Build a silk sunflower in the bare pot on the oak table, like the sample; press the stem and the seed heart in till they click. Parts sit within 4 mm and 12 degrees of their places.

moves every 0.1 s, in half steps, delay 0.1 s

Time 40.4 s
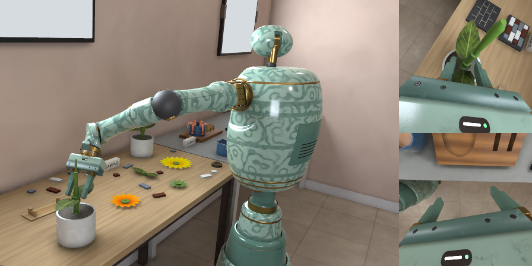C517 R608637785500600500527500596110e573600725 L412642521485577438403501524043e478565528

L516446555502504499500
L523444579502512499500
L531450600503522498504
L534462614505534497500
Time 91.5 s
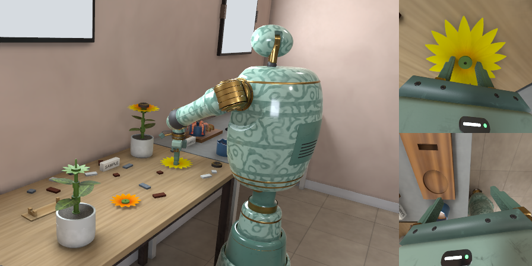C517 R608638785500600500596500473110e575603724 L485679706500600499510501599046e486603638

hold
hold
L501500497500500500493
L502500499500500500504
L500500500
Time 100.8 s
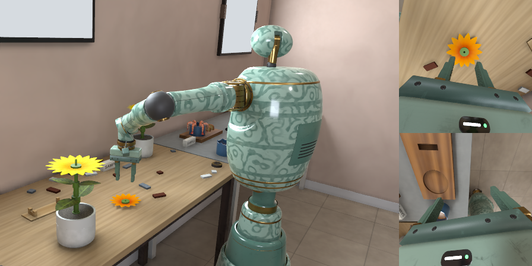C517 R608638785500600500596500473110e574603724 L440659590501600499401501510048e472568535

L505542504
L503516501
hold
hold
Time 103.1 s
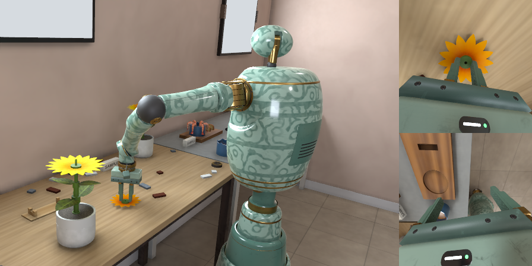C517 R608638785500600500596500473110e575603724 L440678591500600499401500510026e465574545

L500500500500500500522
hold
hold
hold
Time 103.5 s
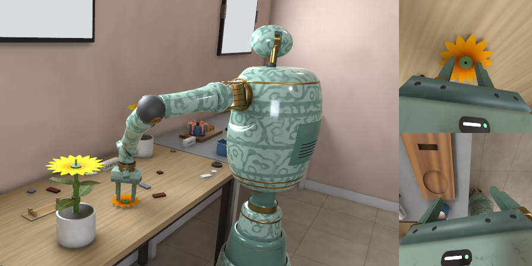C517 R608638785500600500596500473110e575603724 L440679591501600499401501510048e465574545

L500494500
L500478500
L502462499
L501454497
L501458497
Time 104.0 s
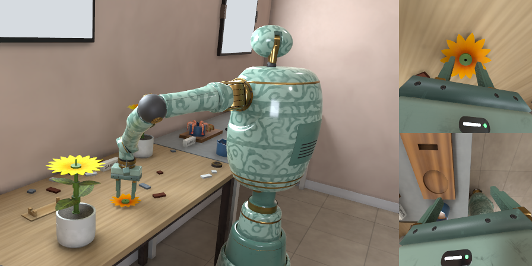C517 R608638785500600500596500473110e575603724 L440674591500600499401500510048e466572543

L500474500
L500488500
L500496500
hold
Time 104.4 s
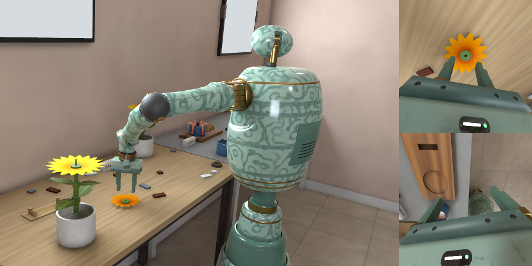C517 R608638785500600500596500473110e575603724 L440668591500600499401500510048e468570540

hold
L500522500
L500542500
L500548500
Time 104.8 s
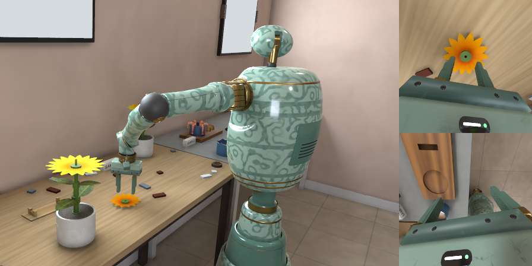C517 R608638785500600500596500473110e575603724 L440671591500600499401501510048e467571541

L502542499
L502528499
L500512500
hold
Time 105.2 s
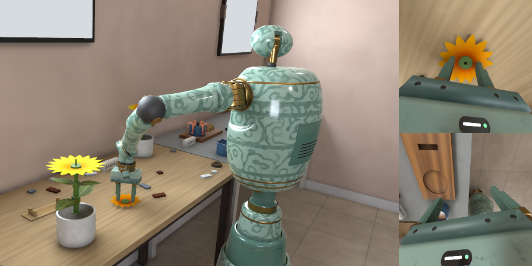C517 R608638785500600500596500473110e575603724 L440679590500600499401501510048e465574545

hold
L500504500500500500478
hold
hold
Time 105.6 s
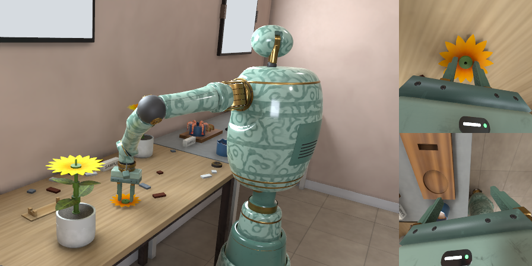C517 R608638785500600500596500473110e575603724 L440678591500600499401501510027e465574545

hold
hold
hold
L500500500
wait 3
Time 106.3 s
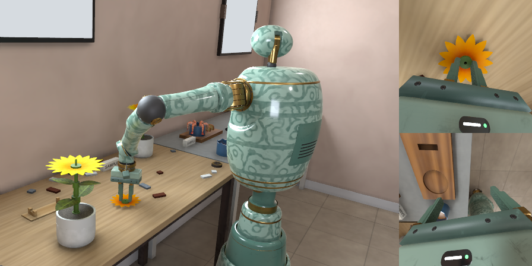C517 R608638785500600500596500473110e575603724 L440678591500600499401500510026e465574545

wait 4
L500500500500500500522
hold
hold
hold
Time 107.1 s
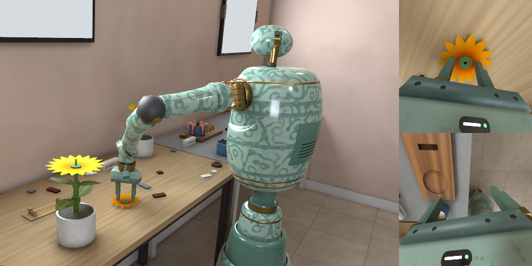C517 R608638785500600500596500473110e575603724 L440678591500600499401501510048e465574545

L502494499
L502480499
L500466500
L500458500
L502458499
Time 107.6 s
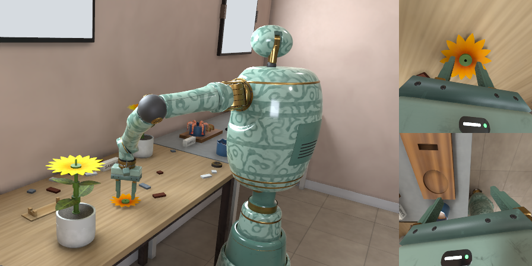C517 R608638785500600500596500473110e575603724 L440674591500600499401500510048e466572543

L502470499
L500486500
L500494500
L500498500
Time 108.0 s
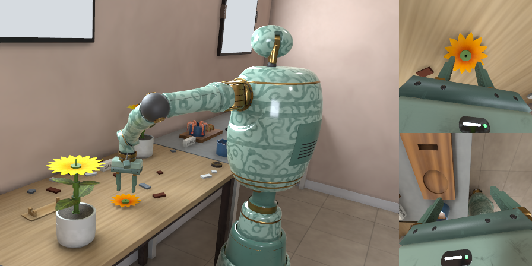C517 R608638785500600500596500473110e575603724 L440668591500600499401500510048e468571540

hold
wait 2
L500502500
L500520500
L502540499
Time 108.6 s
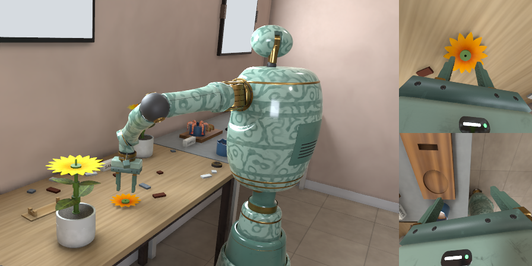C517 R608638785500600500596500473110e575603724 L440669591500600499401500510048e468571540

L502546499
L500542500
L500528500
L500512500
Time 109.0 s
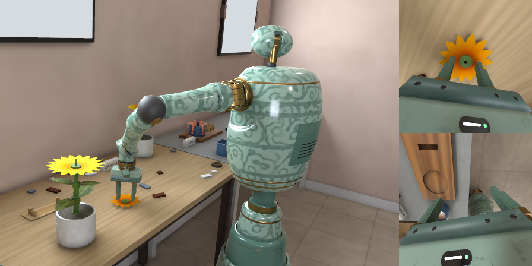C517 R608638785500600500596500473110e575603724 L440678591501600499401501510048e465574544

L502504499
hold
hold
L502504499502498499478
hold
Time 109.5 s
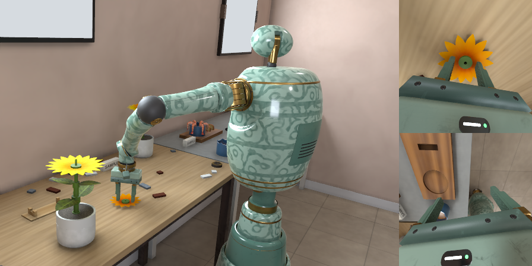C517 R608638785500600500596500473110e575603724 L440679591500600499401500510048e465574545

L502504499500500500500
hold
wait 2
L500500500
hold
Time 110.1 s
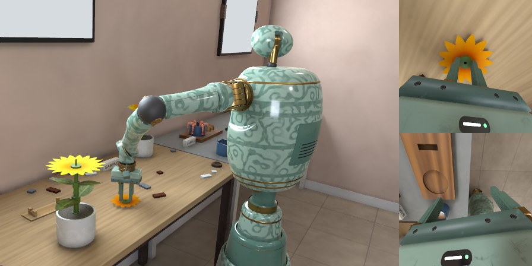C517 R608638785500600500596500473110e575603724 L441678591500600500400500510026e465574545

hold
hold
L500500500500500500513
hold
hold
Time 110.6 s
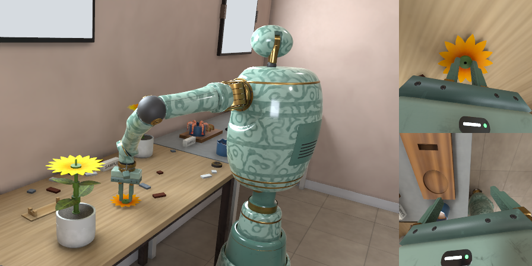C517 R608638785500600500596500473110e575603724 L440678591500600499401501510037e465574545

hold
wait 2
L500500500500500500487
hold
hold
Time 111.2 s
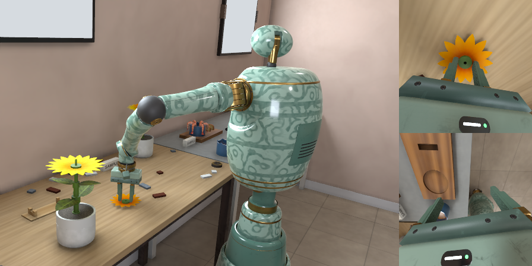C517 R608638785500600500596500473110e575603724 L440679591501600499401501510030e465574545

hold
hold
L502498499500500500494
hold
hold
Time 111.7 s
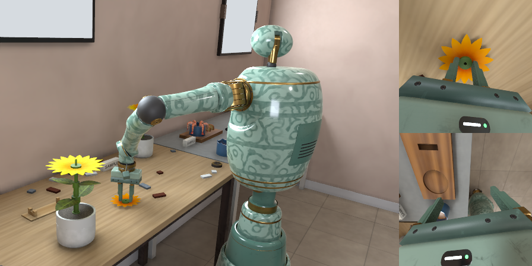C517 R608638785500600500596500473110e575603724 L440679591501600499401501510030e465574545

hold
hold
L500500500
hold
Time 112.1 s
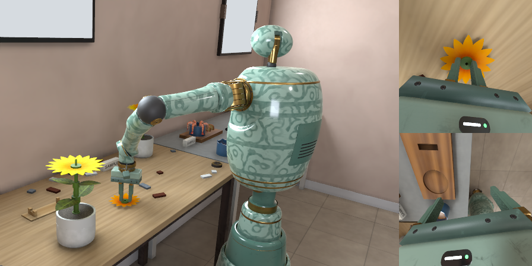C517 R608638785500600500596500473110e575603724 L440678591501600499401501510024e465574545

L500500500500500500516
hold
hold
hold
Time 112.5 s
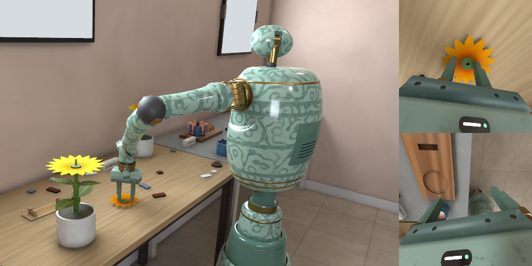C517 R608638785500600500596500473110e575603724 L440678591501600499401501510040e465574545

hold
L498498501
L496498505
L496502505
L498506501
L501506497
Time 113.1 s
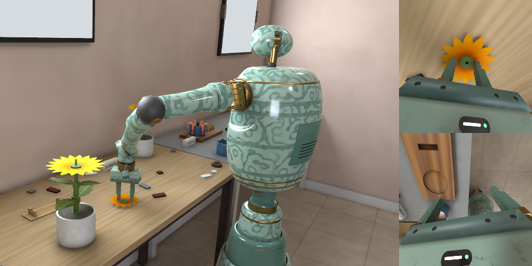C517 R608638785500600500596500473110e575603724 L440679592501600499401501510040e464574546

hold
hold
L501504497500500500497
hold
L501504497498500501497
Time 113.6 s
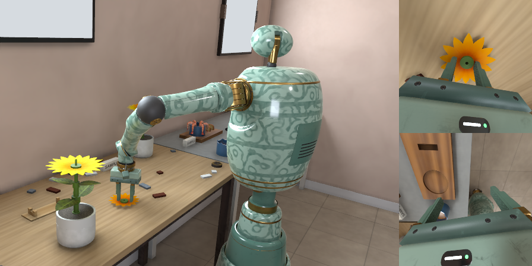C517 R608638785500600500596500473110e575603724 L440679592501600500400501510038e464574546

hold
L500502500500500500497
hold
L500502500500500500497
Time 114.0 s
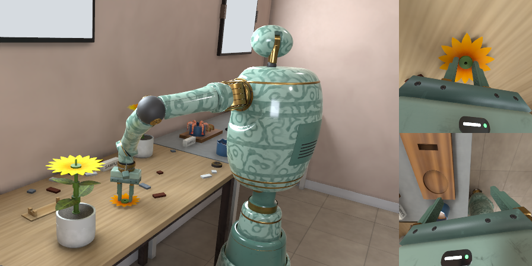C517 R608638785500600500596500473110e575603724 L440679591501600499400501510032e464575546

hold
L500502500500500500497
hold
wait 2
L499478498
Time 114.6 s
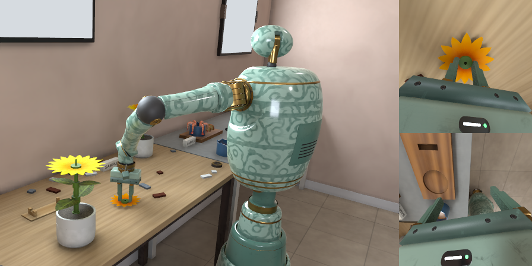C517 R608638785500600500596500473110e575603724 L440679591501600499400501510030e464575546

L499450498
L500418496500498500500
L498394492500494500500
L495382484500490500500
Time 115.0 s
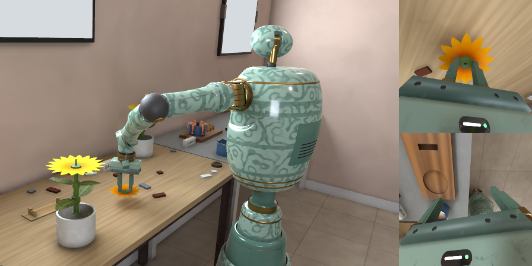C517 R608638785500600500596500473110e575603724 L440666591501600499400501509030e467571540

L491376477500486500500
L489378469499484498500
L485378462499484498500
L482380457499484498500e533494469
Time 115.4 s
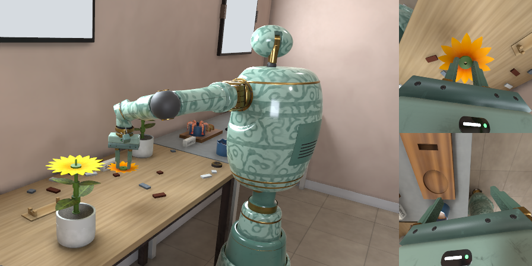C517 R608638785500600500596500473110e575603724 L437639585500600500400500498030e476566530

L481386451499484498500e528498477
L478388443500484500500
L476392435500484500500
L472400428499484498500
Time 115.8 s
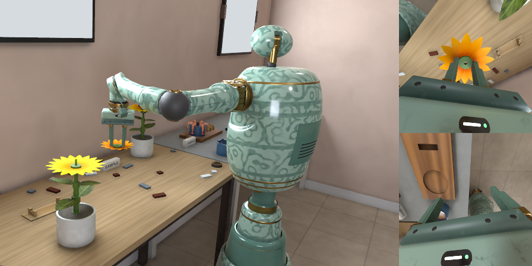C517 R608638785500600500596500473110e575603724 L433614574500600500401500487030e483564524

L468406421499482498500
L464420410499482498500
L462436399498484501500e498496501
L458462392498484501500
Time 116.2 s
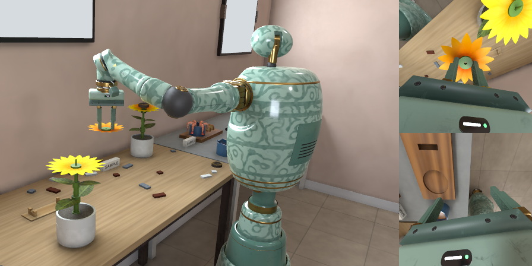C517 R608638785500600500596500473110e575603724 L426595556501600500403501474030e485561522

L454490386500484500500
L456522389497484499500
L460550396497486499500
L470564416498490501500
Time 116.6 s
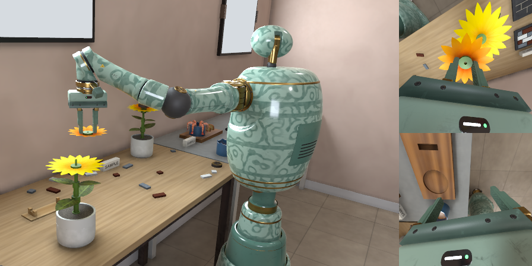C517 R608638785500600500596500473110e574603724 L416596532501600500407501463030e484562523

L479566440498494501500
L487546466e497514502
L494522485
L498506497
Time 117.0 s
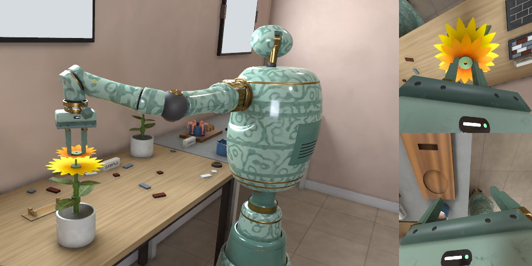C517 R608638785500600500596500473110e575603724 L412607521502600500408502460030e482565525

hold
hold
hold
L500500500
L502504499
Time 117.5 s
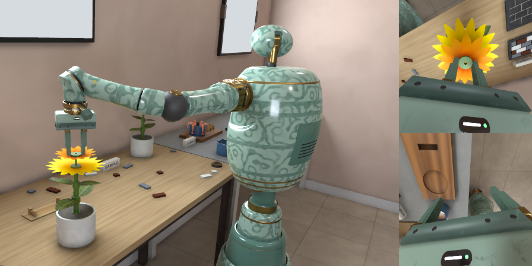C517 R608638785500600500596500473110e575603724 L412608521501600500408501460030e482565525

L502510499501500502500
L501510497
L500510500
L500510500
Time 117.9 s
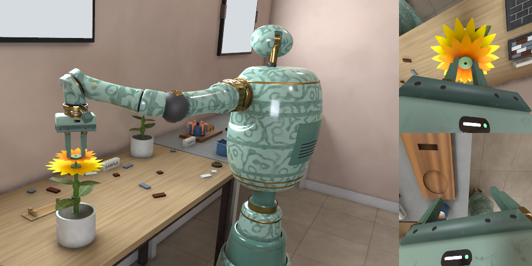C517 R608638785500600500596500473110e575603724 L412610521501600500409501460030e483565524

L500510500
L502510499
L502510499
L500510500
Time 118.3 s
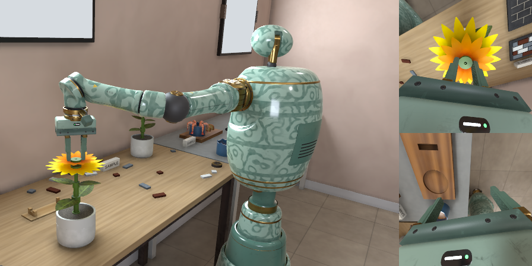C517 R608638785500600500596500473110e575603724 L412612521501600500408501460030e483566524

L500510500
L502510499
L502510499
hold
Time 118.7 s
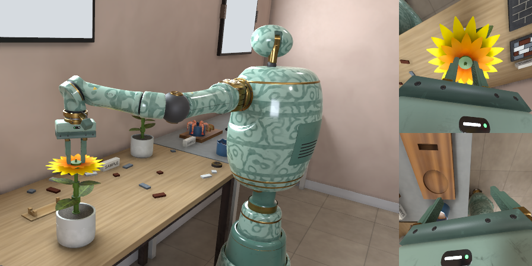C517 R608638785500600500596500473110e575603724 L412615521501600500408501460030e483566524

hold
hold
L500500500
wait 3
L500500500500500500514
hold
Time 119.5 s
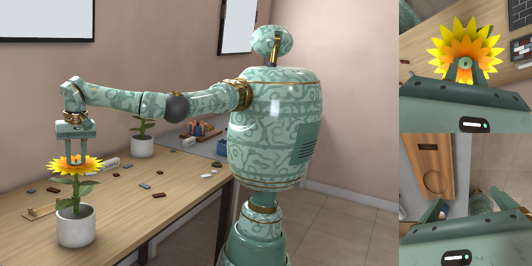C517 R608638785500600500596500473110e575603724 L412615521501600500408501460030e484566524

hold
hold
L501494497
L502472499
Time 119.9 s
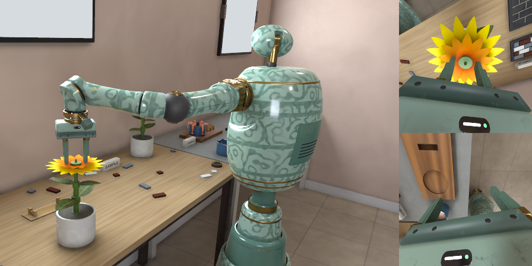C517 R608638785500600500596500473110e575603724 L412614521501600500408501460044e483566524

L507454519
L516448560498504501503
L524454593498508501513
L531470614500514500500
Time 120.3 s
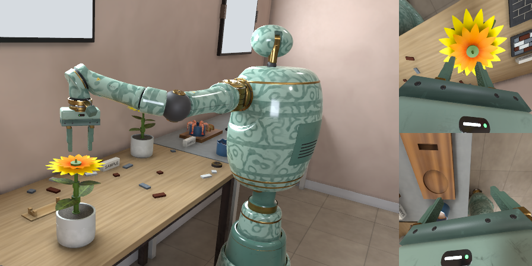C517 R608638785500600500596500473110e575603724 L414605530500600499408499462057e484564523

L535488621502522499508
L540496625501528497500e491504505
L543500625501532497507
L544504627502536499500
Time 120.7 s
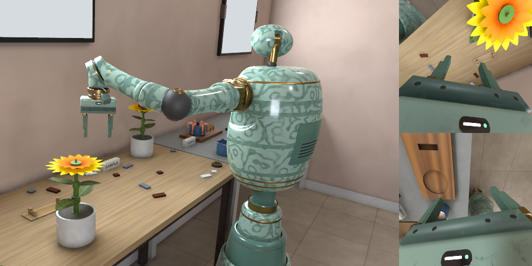C517 R608638785500600500596500473110e575603724 L422602555500600499402499478072e485564523

L546510623502536499506
L547512621502536499500
L552514620503536498500
L554516621503536498500
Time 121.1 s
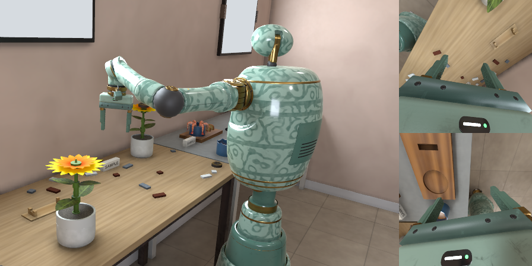C517 R608638785500600500596500473110e575603724 L432604582499600499400499505078e479563527

L556518620501538497500
L558520616502538499500
L561522617502538499500
L564524613502536499500
